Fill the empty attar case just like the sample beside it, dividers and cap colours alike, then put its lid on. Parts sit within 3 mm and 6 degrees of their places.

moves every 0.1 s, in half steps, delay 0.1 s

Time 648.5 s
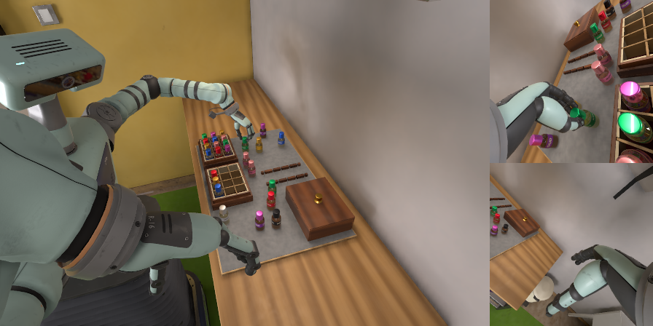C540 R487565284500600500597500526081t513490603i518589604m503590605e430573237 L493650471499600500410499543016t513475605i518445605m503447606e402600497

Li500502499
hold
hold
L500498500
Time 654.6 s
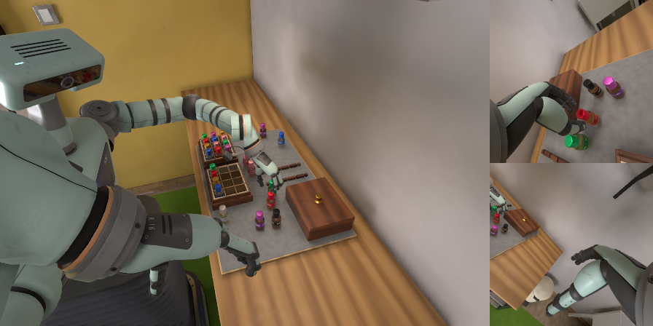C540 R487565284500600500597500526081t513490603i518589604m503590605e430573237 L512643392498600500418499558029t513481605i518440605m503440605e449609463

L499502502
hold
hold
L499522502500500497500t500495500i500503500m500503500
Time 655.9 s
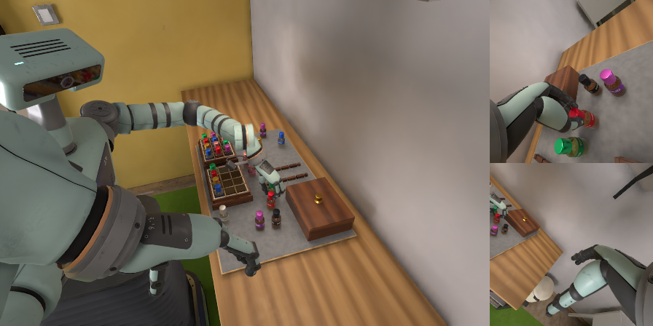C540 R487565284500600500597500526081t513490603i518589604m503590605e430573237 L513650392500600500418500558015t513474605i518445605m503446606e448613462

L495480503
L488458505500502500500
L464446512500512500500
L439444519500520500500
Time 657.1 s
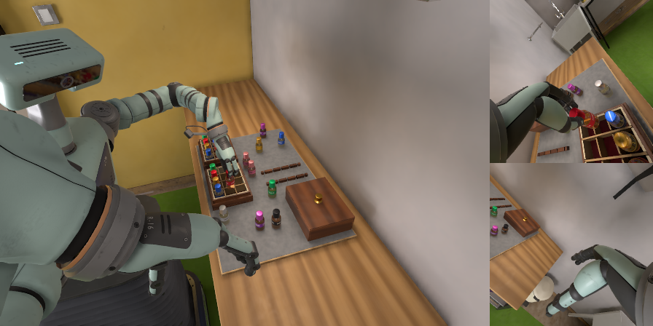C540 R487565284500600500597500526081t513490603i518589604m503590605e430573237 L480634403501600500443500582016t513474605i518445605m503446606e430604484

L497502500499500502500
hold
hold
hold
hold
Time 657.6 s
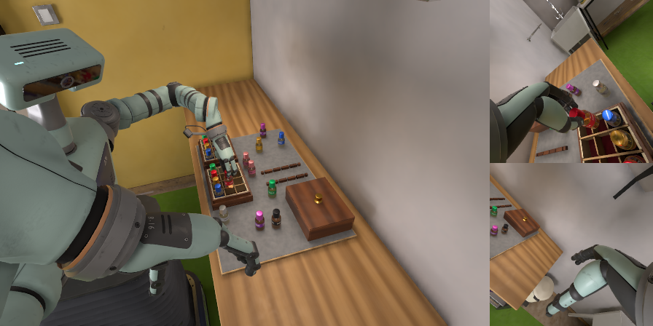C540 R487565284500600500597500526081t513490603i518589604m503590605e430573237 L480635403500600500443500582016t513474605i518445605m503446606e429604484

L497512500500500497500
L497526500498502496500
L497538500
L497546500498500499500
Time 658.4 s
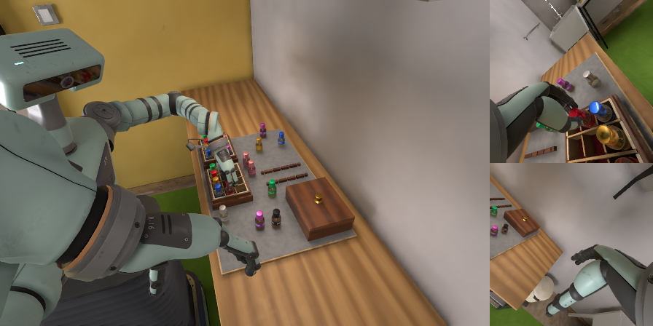C540 R487565284500600500597500526081t513490603i518589604m503590605e430573237 L480647403502600498444502583016t513474605i518445605m503446606e427613484

L497506500
hold
hold
Lt499497499
L498504499t500499500i500501500m500501500
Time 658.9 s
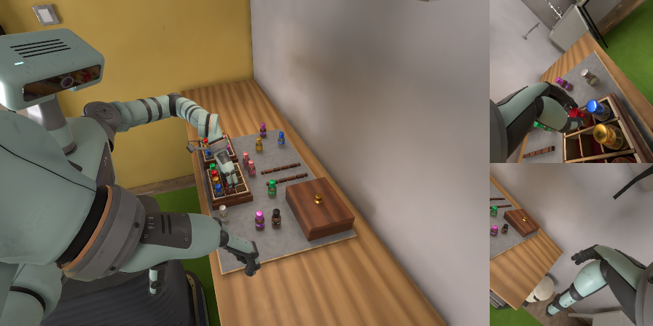C540 R487565284500600500597500526081t513490603i518589604m503590605e430573237 L480648403502600498444502583015t513474605i518445605m503446606e426614484

Lt500501500i500499500m500499500
L499504502t500501500i500498500m500498500
Lt500502500i500497500m500497500
L497498500t500502500i500497500m500497500
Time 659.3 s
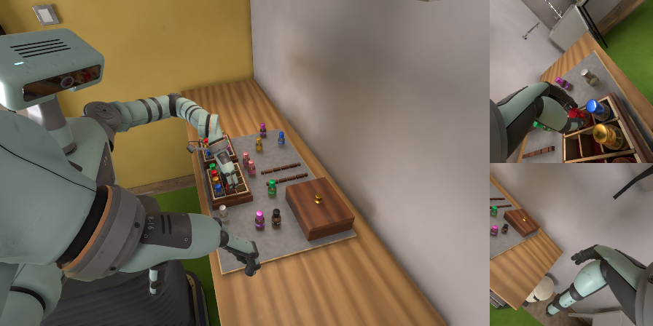C540 R487565284500600500597500526081t513490603i518589604m503590605e430573237 L480649403502600498444502583018t512475605i518444605m503445606e426615484

L499480502t500506500i500495500m500495500
L504462508500498500500i500497500
L517460530500490500500i500499500
L533470554500480500500
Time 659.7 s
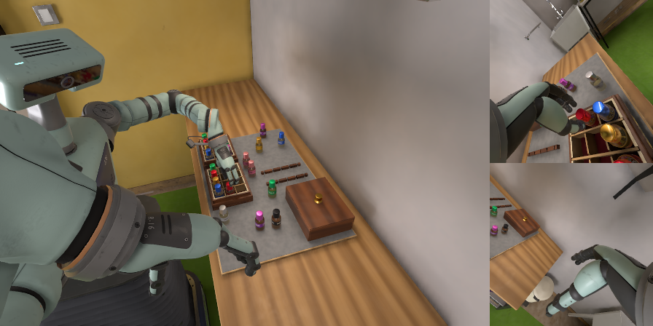C540 R487565284500600500597500526081t513490603i518589604m503590605e430573237 L481643405502600499442502582028t512481605i518440605m503440606e427612484

L544484569502474501500
L549498575502472501500
L548506577502472501500
L546510576502472501500
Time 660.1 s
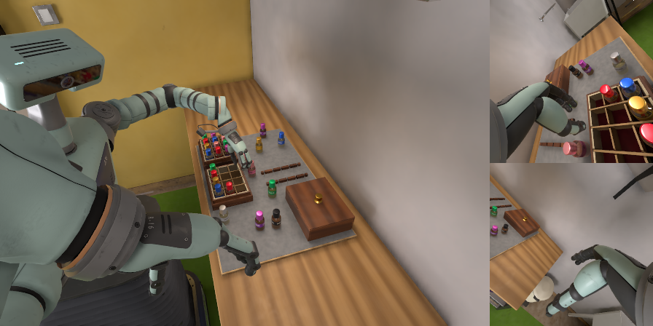C540 R487565284500600500597500526081t513490603i518589604m503590605e430573237 L491640420501600499428501569029t512481605i518440605m503440606e423607488

L538518561502478501500
L526522543502486501500
L512514523501492498500
L502506507
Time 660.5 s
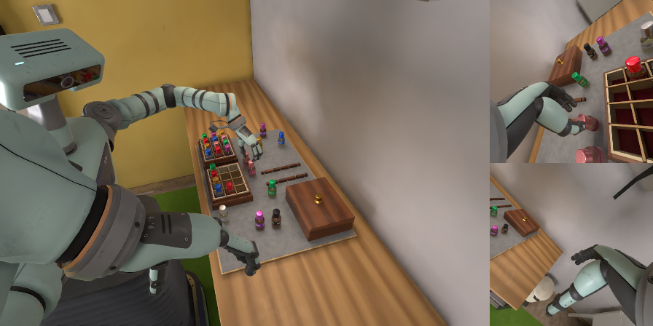C540 R487565284500600500597500526081t513490603i518589604m503590605e430573237 L498644432499600500419500558029t512481605i518440605m503440606e421607489

hold
hold
hold
L499522502t501493500i500505500m501506500
L500540503500500503500
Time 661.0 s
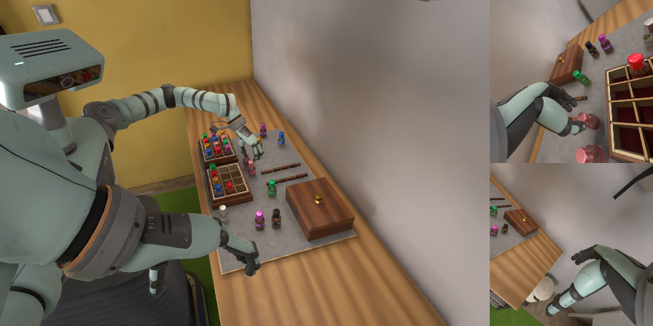C540 R487565284500600500597500526081t513490603i518589604m503590605e430573237 L498644432500600500418500557029t512481605i518440605m503440606e421607489

L500534503t500494500i500505500m500506500
L499518502t500495500i500505500m500506500
Lt500497500m500506500
Lt500498499i500502499m500501499
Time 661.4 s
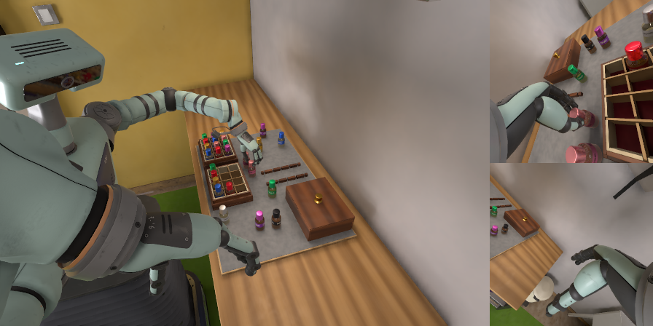C540 R487565284500600500597500526081t513490603i518589604m503590605e430573237 L499650433499600500418499557017t513475605i518445606m503446606e421610488

Lt500496499i500502499
hold
hold
L498498499m500501500
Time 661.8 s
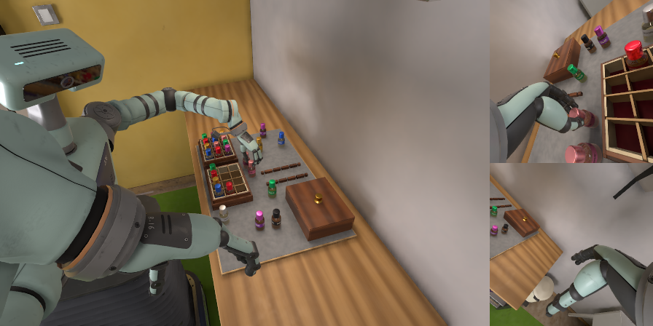C540 R487565284500600500597500526081t513490603i518589604m503590605e430573237 L499650433499600500418499557016t513475605i518446605m503447605e421611488

L497482497
L495462496
L483444486498496499500
L469432474500490500500
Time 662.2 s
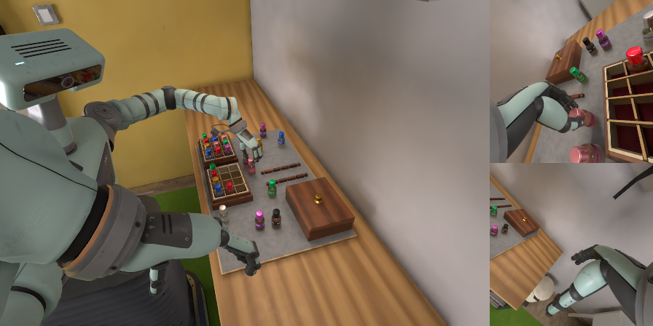C540 R487565284500600500597500526081t513490603i518589604m503590605e430573237 L498646432499600500418499557016t513475605i518446605m503446606e421608489

L454442459500484500500
L441462445500482500500
L435480440500482500500
L435492440500482500500
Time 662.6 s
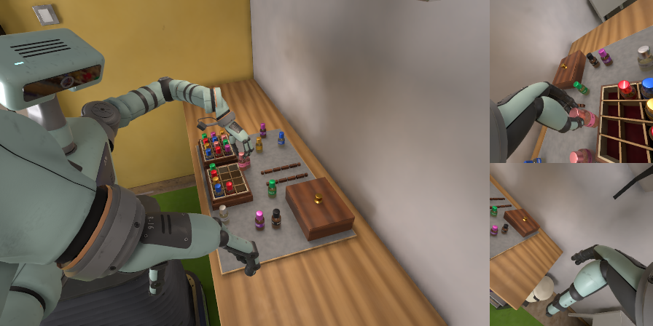C540 R487565284500600500597500526081t513490603i518589604m503590605e430573237 L489634424500600500412500548016t512475605i518446605m503446606e421600490

L446502452499486502500
L461510465499490502500
L479510482
hold
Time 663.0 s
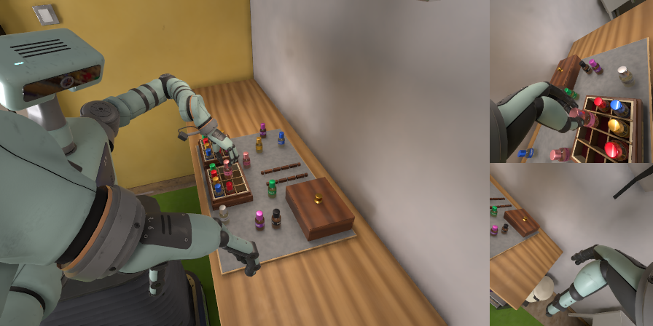C540 R487565284500600500597500526081t513490603i518589604m503590605e430573237 L478634413500600500408500538016t512475605i518446605m503446606e424597489

hold
hold
hold
hold
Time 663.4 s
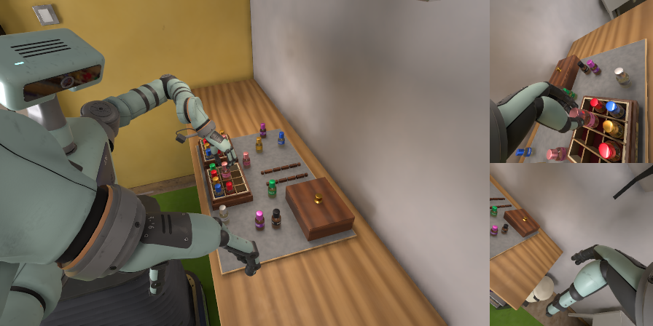C540 R487565284500600500597500526081t513490603i518589604m503590605e430573237 L477634412499600500407499538016t512475605i518446605m503446606e424598488

hold
L500512500
L500526500499500502500
L499538502
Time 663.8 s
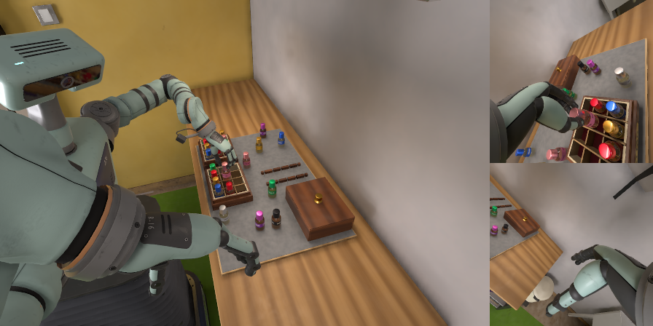C540 R487565284500600500597500526081t513490603i518589604m503590605e430573237 L477635412499600500407499538016t512475605i518446605m503446606e424598488

L497546500
L497546500e494540498
L497540500
L497528500
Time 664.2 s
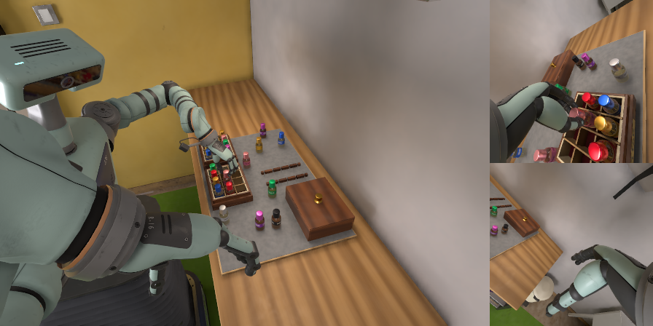C540 R487565284500600500597500526081t513490603i518589604m503590605e430573237 L477644412498600499408499538016t512475605i518446605m503446606e423605488

L497516500
hold
hold
Lt501496499
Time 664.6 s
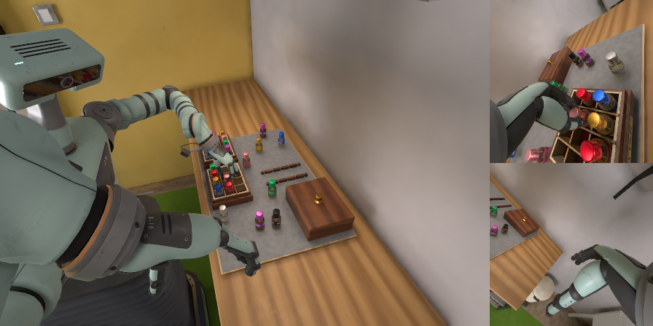C540 R487565284500600500597500526081t513490603i518589604m503590605e430573237 L477648412498600500408499538016t512475605i518446605m503446606e422608488

hold
L498502499t501497499
Lt500499500i500501500m500501500
L497504500t500501500i500499500m500499500
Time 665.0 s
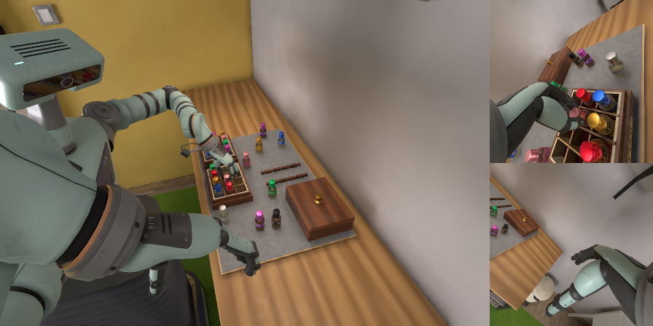C540 R487565284500600500597500526081t513490603i518589604m503590605e430573237 L477648412498600500408499538016t513475605i518446605m503447606e422608488

Lt500502500m500498500
Lt500502500i500498500m500497500
Lt500503500i500497500m500497500
L499498502t500506500i500494500m500495500
L502484504i500496500
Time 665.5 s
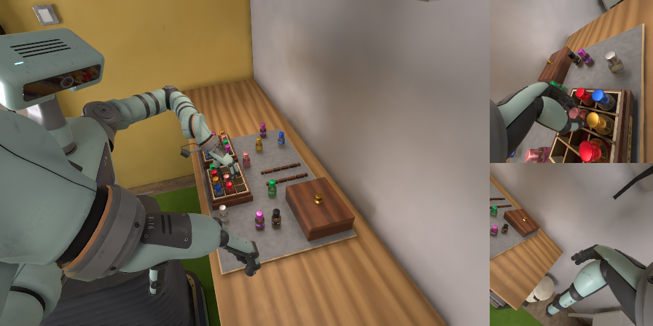C540 R487565284500600500597500526081t513490603i518589604m503590605e430573237 L477649412498600500408499538021t513477605i518443606m503444606e422609488

L507472511500498500500t500503500i500498500
L524474531
L543484552500496500500
L556490568500496497500
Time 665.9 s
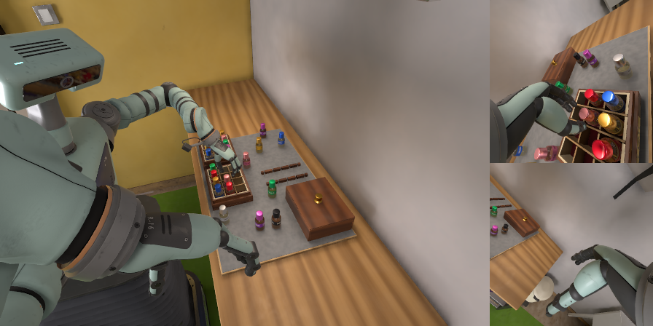C540 R487565284500600500597500526081t513490603i518589604m503590605e430573237 L480644416498600500407499537030t513482605i518439606m503440606e422605489

L562494576500496497500
L565496578501496498500
L564498580501496498500
L564500580501496498500
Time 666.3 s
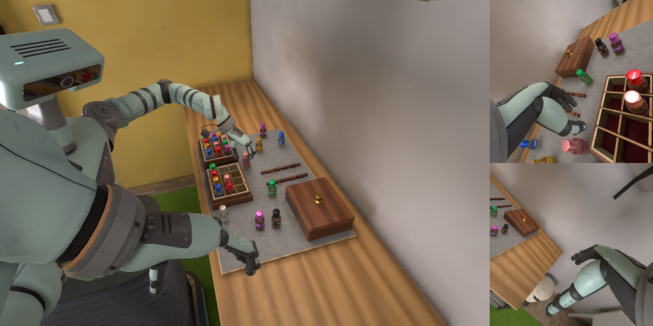C540 R487565284500600500597500526081t513490603i518589604m503590605e430573237 L494642431499600499406499534030t513482605i518439606m503440606e419603491

L565500578501494498500
L565500578501494498500
L565500578501496498500
L565500578501496498500
